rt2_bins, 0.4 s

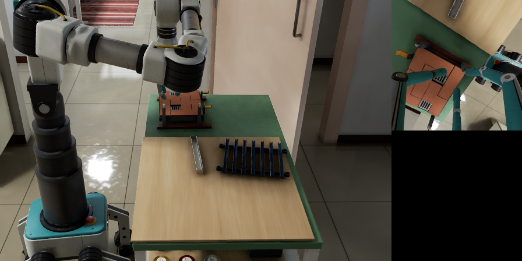R 399 15 132, 0 -1 -100, -100 9 0, 41, tips 0 -29 199, 22 13 199, -23 13 200. Camera 264 -1342 840, 14 83 -53, 99 -16 2

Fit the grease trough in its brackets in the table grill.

0 152 44 106 131 128 132 195 128 128 128 131 129 129 125 130 129
